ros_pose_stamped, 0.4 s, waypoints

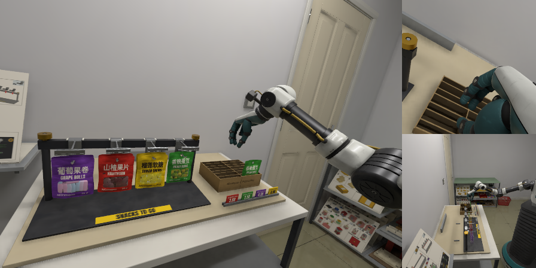R 535 -600 1053, 12 12 -98, 82 -58 3, 18, tips 15 30 124, 24 64 125, 6 63 125, -10 40 66, -22 39 60. Base. Camera 357 63 1230, 44 -87 -24, -87 -48 14
pose: {position: {x: 0.5349, y: -0.5997, z: 1.0531}, orientation: {x: -0.884, y: -0.459, z: -0.083, w: 0.026}}
gripper: {position: 0.0179}
thumb: {thumb_x: 0.0147, thumb_y: 0.0304, thumb_z: 0.1238}
index: {index_x: 0.0241, index_y: 0.0636, index_z: 0.1252}
middle: {middle_x: 0.0063, middle_y: 0.0631, middle_z: 0.1253}
ring: {ring_x: -0.0100, ring_y: 0.0405, ring_z: 0.0663}
little: {little_x: -0.0216, little_y: 0.0388, little_z: 0.0596}
base: {forward: 0.0000, left: 0.0000, turn_left: 0.000}

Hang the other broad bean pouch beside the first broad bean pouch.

pose: {position: {x: 0.4539, y: -0.7099, z: 1.0117}, orientation: {x: -0.874, y: -0.468, z: -0.114, w: 0.059}}
gripper: {position: 0.0180}
thumb: {thumb_x: 0.0147, thumb_y: 0.0302, thumb_z: 0.1239}
index: {index_x: 0.0241, index_y: 0.0637, index_z: 0.1252}
ring: {ring_x: -0.0101, ring_y: 0.0405, ring_z: 0.0656}
little: {little_x: -0.0214, little_y: 0.0387, little_z: 0.0596}
